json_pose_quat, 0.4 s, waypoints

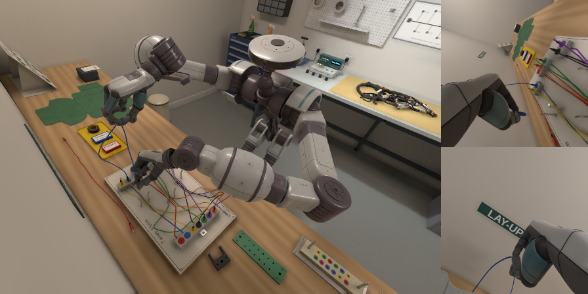R 834 -78 407, 42 -1 -91, 91 0 42, 0, tips 24 50 134, 28 65 135, 9 56 78. L 838 -35 181, 60 -10 -79, 1 99 -12, 0, tips 21 -47 153, 25 -68 155, 9 -55 81. Base. Camera 1007 428 777, -59 -45 -67, -67 73 11
{"right": {"position": [0.834, -0.078, 0.407], "rotation": [0.155, 0.692, 0.689, 0.150], "gripper": 0.000, "thumb": [0.024, 0.050, 0.134], "index": [0.028, 0.065, 0.135], "middle": [0.009, 0.056, 0.078]}, "left": {"position": [0.838, -0.035, 0.181], "rotation": [0.318, -0.015, 0.946, -0.060], "gripper": 0.000, "thumb": [0.021, -0.047, 0.153], "index": [0.025, -0.068, 0.155], "middle": [0.009, -0.055, 0.081]}, "base": [0.000, 0.000, 0.000]}

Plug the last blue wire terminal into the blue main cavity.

{"right": {"position": [0.823, -0.015, 0.373], "rotation": [0.118, 0.702, 0.693, 0.111], "thumb": [0.028, 0.073, 0.119], "index": [0.032, 0.046, 0.122]}, "left": {"position": [0.816, 0.049, 0.185], "rotation": [0.319, -0.024, 0.944, -0.077], "thumb": [0.023, -0.063, 0.148], "index": [0.027, -0.052, 0.149], "middle": [0.009, -0.056, 0.079]}}
